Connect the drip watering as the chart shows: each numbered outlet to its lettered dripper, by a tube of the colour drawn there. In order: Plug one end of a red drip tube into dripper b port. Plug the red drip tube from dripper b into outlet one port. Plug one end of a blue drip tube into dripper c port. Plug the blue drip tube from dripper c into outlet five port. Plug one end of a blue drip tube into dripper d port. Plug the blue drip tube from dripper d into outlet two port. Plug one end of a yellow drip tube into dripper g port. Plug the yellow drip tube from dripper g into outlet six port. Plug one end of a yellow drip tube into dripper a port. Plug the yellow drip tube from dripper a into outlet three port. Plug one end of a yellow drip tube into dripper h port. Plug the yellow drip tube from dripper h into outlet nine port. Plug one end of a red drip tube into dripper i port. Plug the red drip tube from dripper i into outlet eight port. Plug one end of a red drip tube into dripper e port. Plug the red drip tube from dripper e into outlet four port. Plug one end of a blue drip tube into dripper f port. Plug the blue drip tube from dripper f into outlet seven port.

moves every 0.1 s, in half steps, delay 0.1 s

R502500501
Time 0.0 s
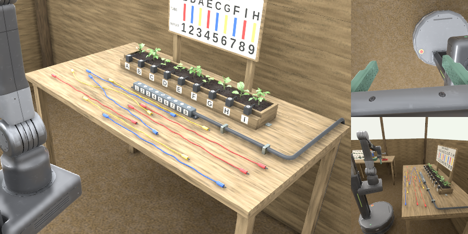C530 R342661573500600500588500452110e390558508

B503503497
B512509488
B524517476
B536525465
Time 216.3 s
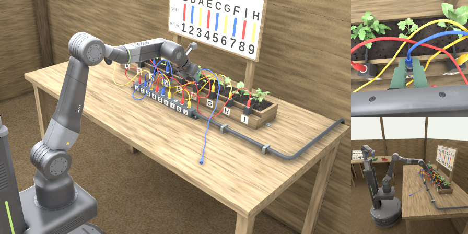C530 R533688664548572550572500431010e429626585

R498518499
R498522499
R498524499498500501500
R500526500
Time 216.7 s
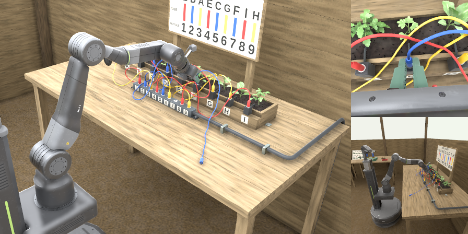C530 R533690664549571551572500431010e429626585

R500524500
R498518499
R498508499
R498498499
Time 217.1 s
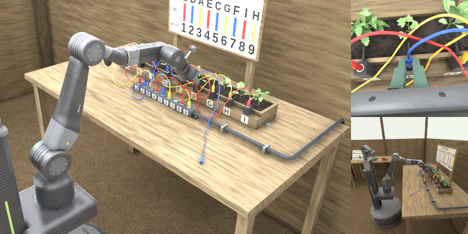C530 R533691664549571551572500431010e429627586

R498496499
hold
hold
hold
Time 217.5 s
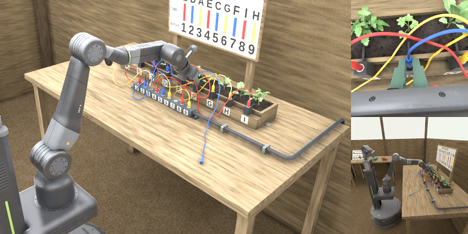C530 R533691664548572550572500431010e429627586

R499496498500500500514
hold
hold
hold
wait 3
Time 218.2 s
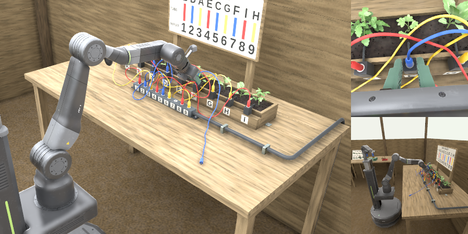C530 R533690664548572550572500431024e429627586

R495494496
R488484490
R479470479
R472458469496498501500
R467454448488496507500
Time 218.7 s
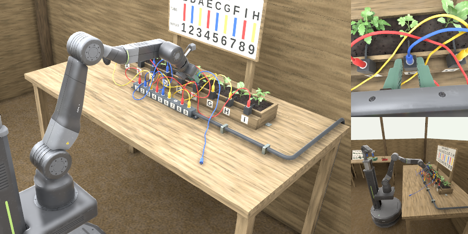C530 R530686661548572550572500431024e425624582

R466454431480494511500
R474462413470490516500
R483474397459486519500
R496494382449482524500
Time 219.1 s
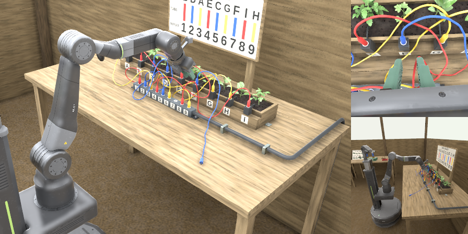C530 R524678646538584539577495436024e422622576

R505508372441480528500
R514520364438480532500
R517526359436478533500
R520530358433478534500
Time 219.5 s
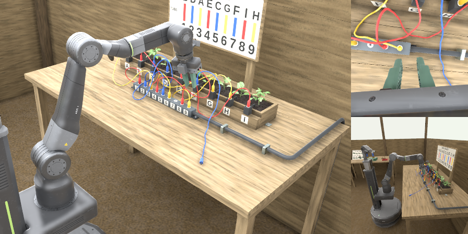C530 R526681615514599499588487455024e434626579

R520530356434478532500
R520534356436480531500
R522538358439480530500
R521546368446482526500
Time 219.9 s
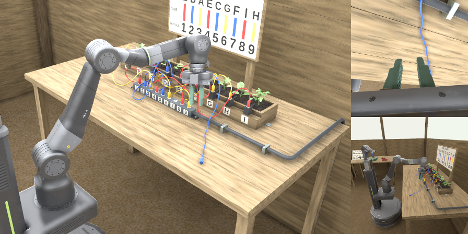C530 R531688585495589456596492474024e447634581

R519550380454484522500
R517546401464488516500
R515544423474492511500
R508534446483494507500
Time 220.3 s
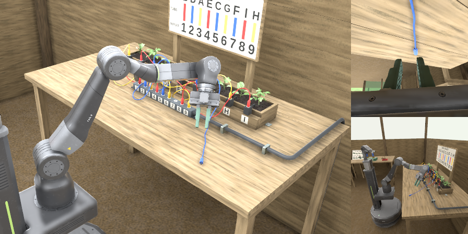C530 R535697565490575435599499483024e454638579

R503524468491496503500
R503510484496498501500
hold
hold
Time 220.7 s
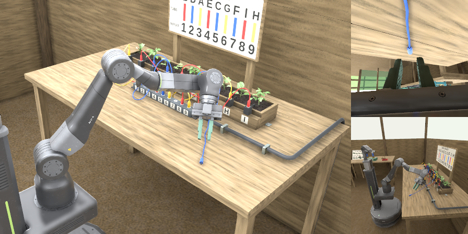C530 R536701559490571430599500486024e456639578

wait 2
R496504493
R493510481
R491516468
R490524457
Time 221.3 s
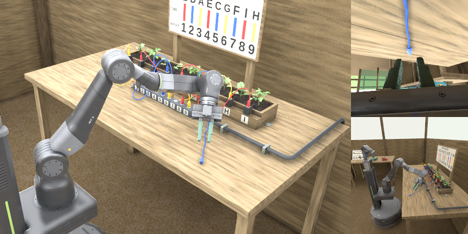C530 R536703556490571430599500486024e455638577

R492530452
R491534453
R491530466
R492524477
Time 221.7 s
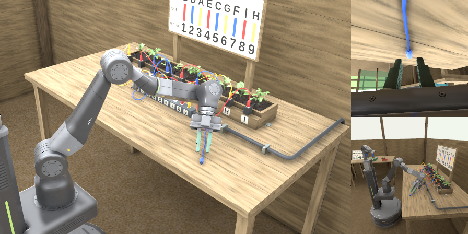C530 R534710547490571430599500486024e456637573

R495516488
R496510493
hold
R498500499
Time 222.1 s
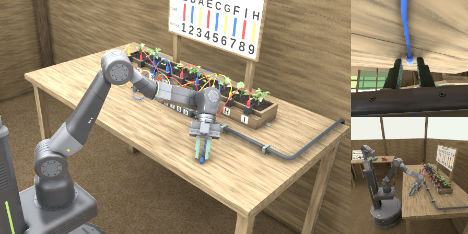C530 R534713544490571430599500486024e456637572

R498498499500502500476
hold
hold
hold
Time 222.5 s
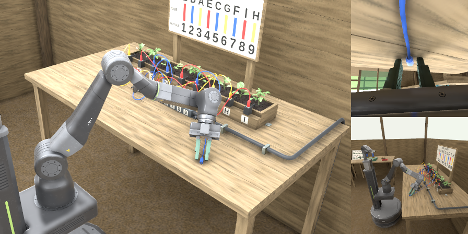C530 R534713544489571430599500485024e456637572

hold
hold
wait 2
R497490503502500499500
R495480509505500497500
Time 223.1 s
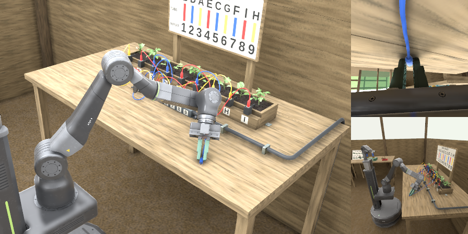C530 R534713544489571430599500485011e456637572

R494464521510502495500
R490454534516506490500
R484442554525510487500
R481434571534512483500
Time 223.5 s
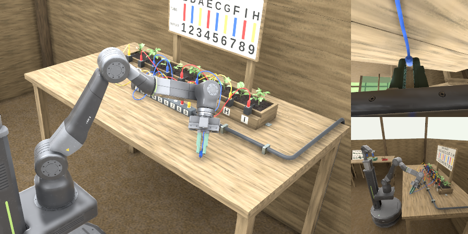C530 R532706550491577437598497482011e450633572

R477428591544514480500
R475428603549516477500
R473430611551518476500
R471438617551518476500
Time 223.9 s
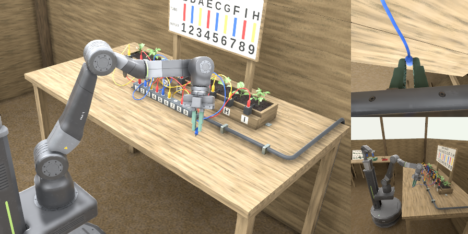C530 R528691570499594465595489469011e437626571

R472446621551518476500
R471456625551518476500
R470468629551516476500
R469476633549516475500
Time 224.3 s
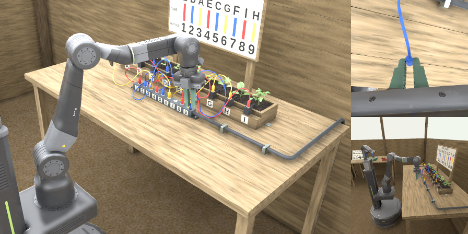C530 R522680595514599500587487453011e423621568

R468482634547516476500
R469486633546514478500
R470492627544514478500
R471498619542514479500
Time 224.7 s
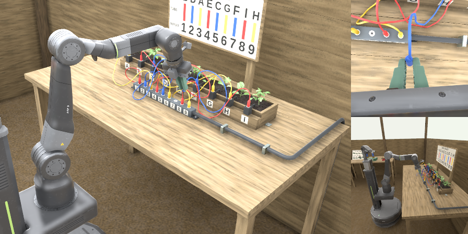C530 R515677627534588532578492439011e412618566

R473514598537512482500
R478532575529508486500
R486552548522506490500
R489566528517504493500
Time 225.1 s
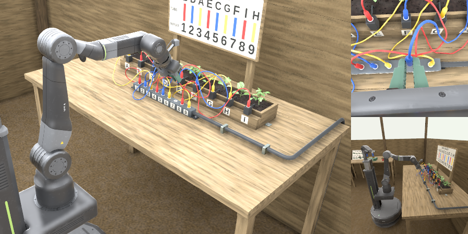C530 R510681643545577546574498433011e408617566

R493570510510504495500
R494562500505502497500
R497544497502500499500
R497528497
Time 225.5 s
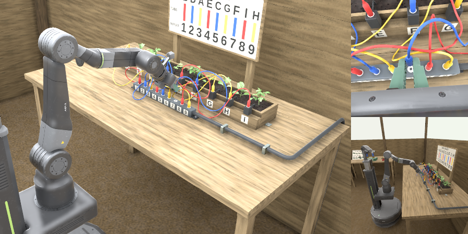C530 R509695645548572550572500431011e410618568

R499514498
hold
hold
hold
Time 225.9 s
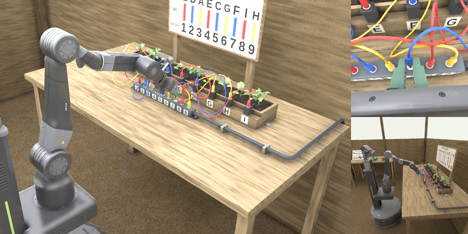C530 R509697645548572550572500431011e410618569

R498508499
R498516499
R500518500
R500516500
R498516499
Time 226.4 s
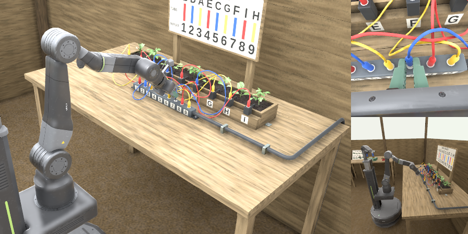C530 R509700645548572550572500431011e411618570

R498514499
R498518499
R498522499
R498524499
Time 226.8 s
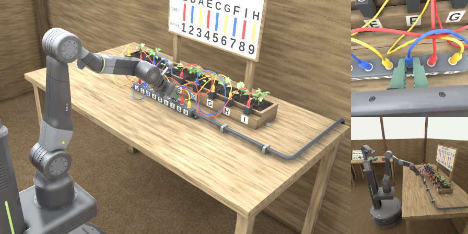C530 R509703645549570551572500431011e412618570

R500526500
hold
hold
R498508499
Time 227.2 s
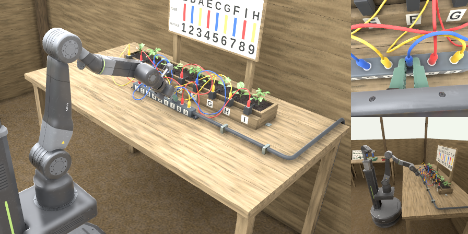C530 R509704645549570552572500431011e412618571

R498500499
R498496499
hold
hold
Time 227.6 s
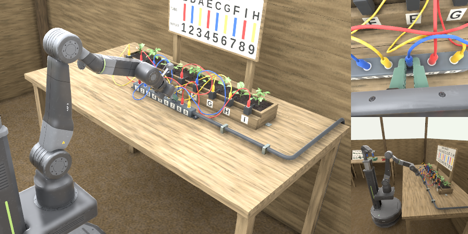C530 R509704645548572550572500431011e412619570

R498496499500500500513
hold
hold
hold
R497496497
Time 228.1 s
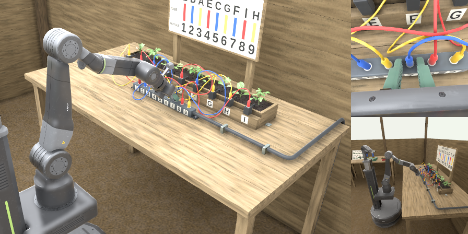C530 R509703645548572550572500431024e412618570

R494492492
R486480485
R476464476
R467448465
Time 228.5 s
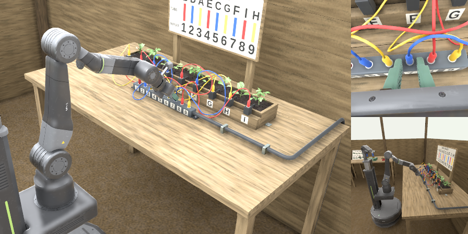C530 R507700643548572550572500431024e408617567

R459432456
R454416453
R454406453
R459408456
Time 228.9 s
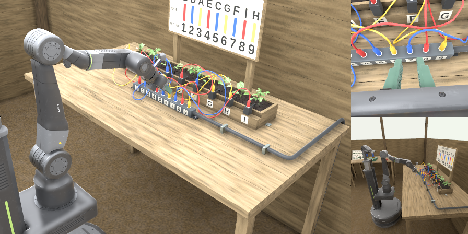C530 R498685634548572550572500431024e394616553

R465416464500500500500
R474432475
R482454484
R490474491
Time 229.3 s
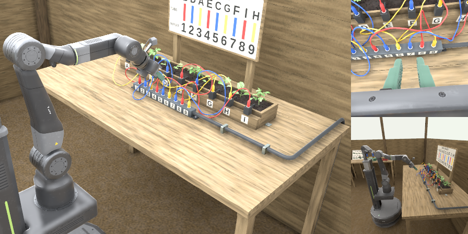C530 R492669627548571551572500431024e386616546

hold
R500498500
hold
hold
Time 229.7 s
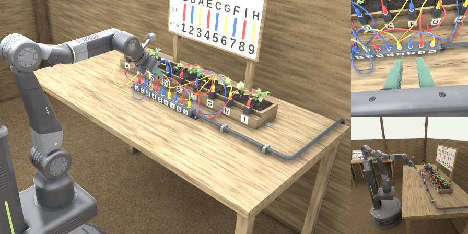C530 R491666626548572551572500431024e386616545

hold
hold
R502502501
hold
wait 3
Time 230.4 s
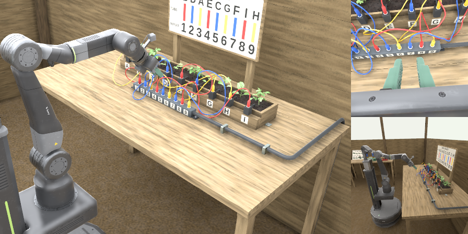C530 R491667626548572551572500431024e386616545

hold
hold
hold
hold
